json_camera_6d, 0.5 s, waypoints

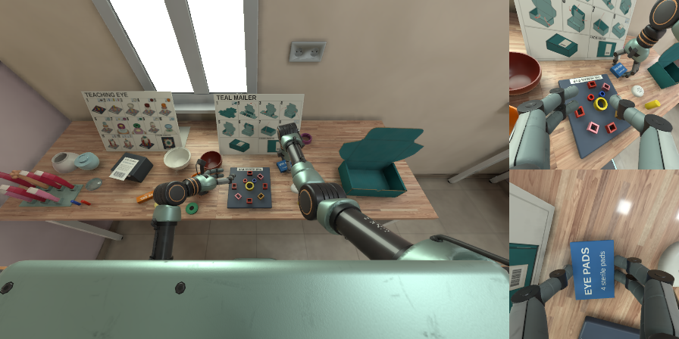R 164 -27 866, 15 50 85, 35 78 -52, 54, tips 0 -37 145, 12 34 147, -12 35 147. L -113 21 677, 54 -21 81, 84 17 -52, 44, tips 0 31 145, 12 -30 146, -12 -29 147. Base. Head 0 57. Camera 738, 0 -54 -84
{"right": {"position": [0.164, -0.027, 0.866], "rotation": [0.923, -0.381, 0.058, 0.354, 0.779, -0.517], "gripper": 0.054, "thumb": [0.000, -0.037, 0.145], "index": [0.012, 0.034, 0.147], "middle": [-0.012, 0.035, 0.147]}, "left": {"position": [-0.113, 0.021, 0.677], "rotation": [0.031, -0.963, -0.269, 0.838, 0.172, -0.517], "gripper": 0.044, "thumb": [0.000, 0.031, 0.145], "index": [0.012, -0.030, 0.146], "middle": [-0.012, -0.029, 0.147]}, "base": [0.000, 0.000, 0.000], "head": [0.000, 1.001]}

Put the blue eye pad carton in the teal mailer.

{"right": {"position": [0.168, -0.059, 0.810], "rotation": [0.917, -0.394, 0.062, 0.367, 0.774, -0.515], "gripper": 0.039, "thumb": [0.000, -0.032, 0.145], "index": [0.012, 0.031, 0.146], "middle": [-0.012, 0.031, 0.146]}, "left": {"position": [-0.113, 0.021, 0.676], "rotation": [0.031, -0.963, -0.269, 0.838, 0.172, -0.517], "gripper": 0.044, "thumb": [0.000, 0.031, 0.145], "index": [0.012, -0.030, 0.147], "middle": [-0.012, -0.030, 0.147]}, "base": [0.000, 0.000, 0.000], "head": [0.000, 1.001]}
